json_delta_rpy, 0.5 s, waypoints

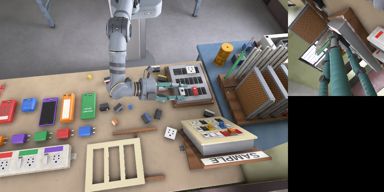R 675 194 73, 0 98 -22, -1 -22 -98, 52. Base. Camera 1081 -36 773, -49 7 -87, 13 99 1

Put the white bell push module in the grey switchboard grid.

{"arm": {"position": {"x": 0.0, "y": 0.0, "z": -2.0}, "rotation": {"roll": 0.0, "pitch": 0.0, "yaw": -0.1}, "grip": 0.52}, "base": {"forward": 0.0, "left": -0.2, "turn_left": 0.0}}
